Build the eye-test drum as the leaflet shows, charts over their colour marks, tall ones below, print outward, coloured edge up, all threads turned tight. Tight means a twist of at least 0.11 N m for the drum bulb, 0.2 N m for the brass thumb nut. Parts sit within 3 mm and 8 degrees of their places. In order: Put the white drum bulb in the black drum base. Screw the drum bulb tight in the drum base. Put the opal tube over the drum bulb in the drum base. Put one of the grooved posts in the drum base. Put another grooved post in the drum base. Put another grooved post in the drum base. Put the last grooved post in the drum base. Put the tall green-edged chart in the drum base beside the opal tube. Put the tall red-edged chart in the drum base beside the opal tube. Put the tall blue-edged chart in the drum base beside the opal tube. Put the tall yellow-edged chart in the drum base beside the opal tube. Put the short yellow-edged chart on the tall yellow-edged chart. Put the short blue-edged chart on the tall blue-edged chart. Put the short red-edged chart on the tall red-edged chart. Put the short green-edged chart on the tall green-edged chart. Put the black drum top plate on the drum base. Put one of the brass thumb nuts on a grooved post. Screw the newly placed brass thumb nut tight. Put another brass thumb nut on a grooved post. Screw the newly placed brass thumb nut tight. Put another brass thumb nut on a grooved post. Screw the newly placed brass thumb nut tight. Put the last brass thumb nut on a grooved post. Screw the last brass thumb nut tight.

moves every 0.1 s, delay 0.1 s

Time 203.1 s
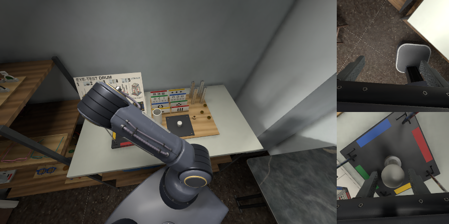C553 R433671355500600500472500404060e461561302 L363611259500600500574500568110e417537204 E458552

R502495499
R502483499500501500500
R502469499500501500516
R501455500
R503448501
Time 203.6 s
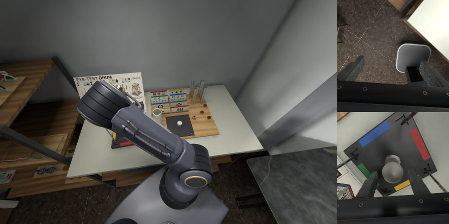C553 R433665354500600500471500404060e463558300 L363611259501600500574500568110e417537204 E458552

R505449502
R512457503
R521464507500501500500
R532474512500502500500
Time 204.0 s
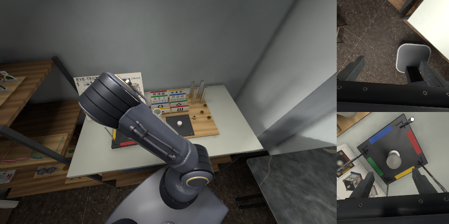C553 R435645355500600500471500404076e471549296 L363611259501600500574500568110e417537204 E458552

R543484516500503500500
R550493518500503500500
R553500520500503500500
R553505520499503499500
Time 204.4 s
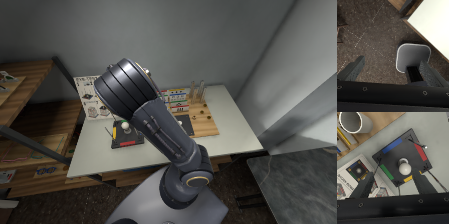C553 R451637361500600500468500405076e481543298 L363611259501600500574500568110e417537204 E458552

R552510519500503499500
R549515517500503500500
R543521515
R534525512500501500500
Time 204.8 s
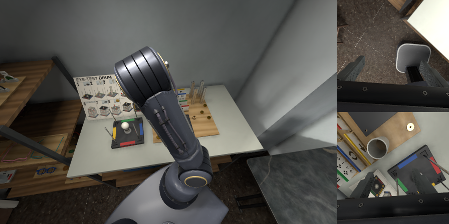C553 R472641369500600500464500407076e488541305 L363611259501600500574500568110e417537204 E458552

R521528507
R511524503501501500500
hold
R501503500
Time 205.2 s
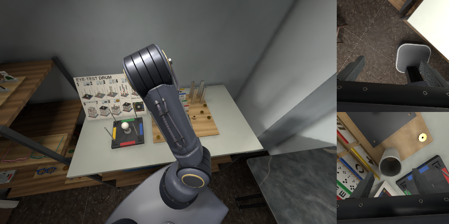C553 R481652373500600500463499407076e489544312 L363611259500600500574500568110e417537204 E458552

R500499499500500500500
hold
R501502500
R502509501
